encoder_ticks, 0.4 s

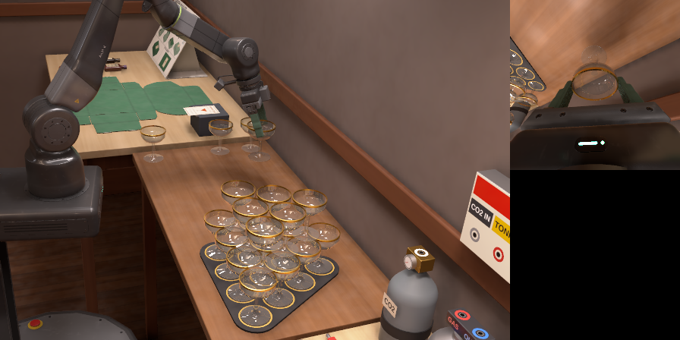R joints -20 37 86 -16 44 48, 621 97 224, 30 -9 -95, 30 95 0, 82. Torso joints 483. Base. Camera 288 -1489 908, 18 87 -45, 98 -17 6
1816,2465,3027,1867,2545,2598,82,483,0,0,2048

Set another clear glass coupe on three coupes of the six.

1935,2396,3046,1916,2571,2442,78,484,0,0,2048
